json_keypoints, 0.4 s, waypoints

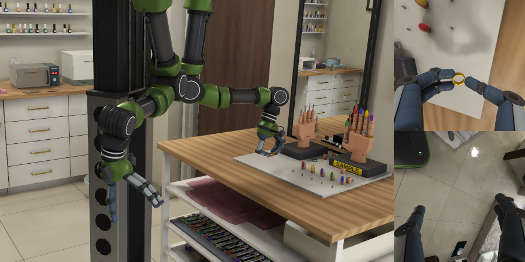R 142 -372 102, 50 0 -87, 87 0 50, 126, tips 0 -75 146, 12 74 147, -12 74 147. L 322 384 59, 17 25 -95, -54 -78 -30, 15, tips 0 17 129, 12 -15 131, -12 -15 130. Base. Camera 708 -1375 637, -36 89 -27, 92 38 4
{"right": {"points": [81.4, -371.7, 206.1, 78.4, -371.8, 65.7, 204.8, -371.8, 138.9], "thumb": [0.0, -74.8, 145.6], "index": [11.5, 73.6, 146.7], "middle": [-11.5, 73.6, 146.7]}, "left": {"points": [301.9, 354.7, 173.1, 312.8, 370.5, 53.3, 332.0, 398.3, 64.0], "thumb": [0.0, 17.2, 129.1], "index": [11.5, -15.4, 130.6], "middle": [-11.5, -15.3, 130.4]}, "base": [0.0, 0.0, 0.000]}

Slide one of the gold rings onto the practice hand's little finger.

{"right": {"points": [81.5, -371.5, 206.1, 78.4, -371.6, 65.7, 204.9, -371.6, 138.9]}, "left": {"points": [271.2, 396.2, 199.4, 299.3, 410.3, 82.4, 326.2, 424.2, 95.2], "thumb": [0.0, 15.6, 128.5], "index": [11.5, -14.4, 130.3], "middle": [-11.5, -14.6, 130.6]}}
